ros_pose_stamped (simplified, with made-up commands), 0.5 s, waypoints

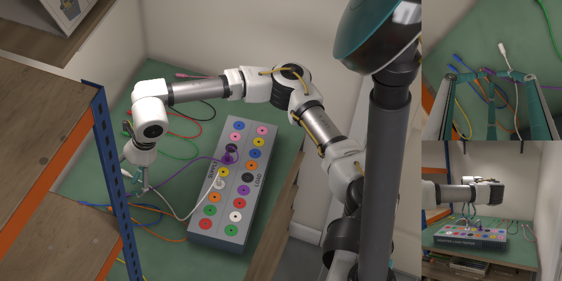R 672 -205 48, 25 11 -96, -87 -41 -27, 26, tips 0 -19 199, 17 10 199, -17 9 200. Base. Camera 89 587 1486, 24 -56 -79, -92 -39 -1
pose: {position: {x: 0.6725, y: -0.2050, z: 0.0482}, orientation: {x: -0.837, y: 0.530, z: -0.077, w: 0.112}}
gripper: {position: 0.0257}
thumb: {thumb_x: 0.0000, thumb_y: -0.0194, thumb_z: 0.1993}
index: {index_x: 0.0168, index_y: 0.0098, index_z: 0.1994}
middle: {middle_x: -0.0165, middle_y: 0.0094, middle_z: 0.1995}
base: {forward: 0.0000, left: 0.0000, turn_left: 0.000}

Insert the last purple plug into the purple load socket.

pose: {position: {x: 0.6822, y: -0.2107, z: 0.0230}, orientation: {x: -0.837, y: 0.457, z: -0.208, w: 0.219}}
gripper: {position: 0.0259}
index: {index_x: 0.0171, index_y: 0.0093, index_z: 0.1994}
middle: {middle_x: -0.0166, middle_y: 0.0095, middle_z: 0.1995}
base: {forward: -0.0001, left: 0.0002, turn_left: 0.000}
